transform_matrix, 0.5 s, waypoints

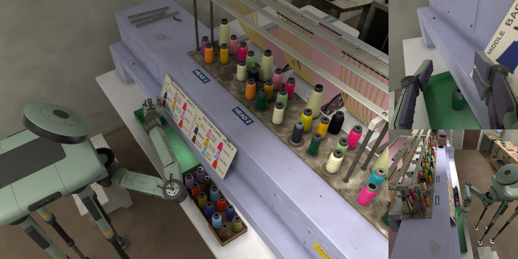R 615 274 301, 38 89 -27, 92 -39 0, 60. Base. Camera 188 -1024 1561, 31 59 -75, 85 -53 -7
matrix: 0.102 0.919 0.380 0.615 0.247 -0.393 0.886 0.274 0.964 0.003 -0.267 0.301; gripper: 0.060
base: 0.000 0.000 0.000

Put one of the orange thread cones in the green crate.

matrix: 0.161 0.777 0.609 0.677 0.202 -0.630 0.750 0.232 0.966 0.002 -0.259 0.484; gripper: 0.066
